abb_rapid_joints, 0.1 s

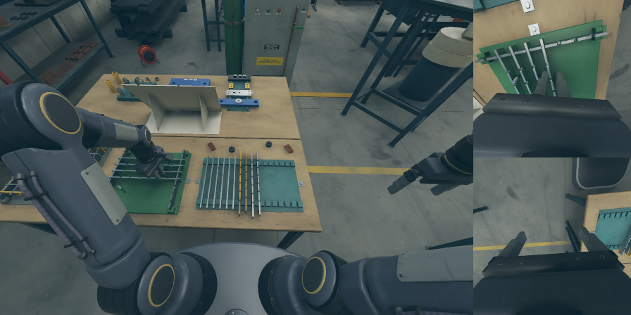R joints 21 -1 -19 98 -17 71 -36, 294 -488 259, 0 0 -100, 0 100 0, 110. L joints -4 29 -25 108 -12 40 65, 425 323 87, 0 0 -100, -96 29 0, 17. Torso joints 522. Base. Camera 46 2 723, 60 2 -80, 3 -100 0
T_ROB_R: MoveAbsJ [21.2,-1.0,-18.5,98.1,-16.6,70.5,-35.9], vmax, fine, tool0;
T_ROB_R: g_MoveTo 110.0;
T_ROB_L: MoveAbsJ [-3.9,29.2,-24.6,107.5,-11.8,39.9,64.8], vmax, fine, tool0;
T_ROB_L: g_MoveTo 16.8;
Set_torso [521.7];
Set_base [0.0,0.0,0.0];

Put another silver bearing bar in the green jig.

T_ROB_R: MoveAbsJ [21.2,-1.0,-18.5,98.1,-16.6,70.6,-36.0], vmax, fine, tool0;
T_ROB_L: MoveAbsJ [-8.2,28.9,-21.2,111.3,-15.8,38.7,66.3], vmax, fine, tool0;
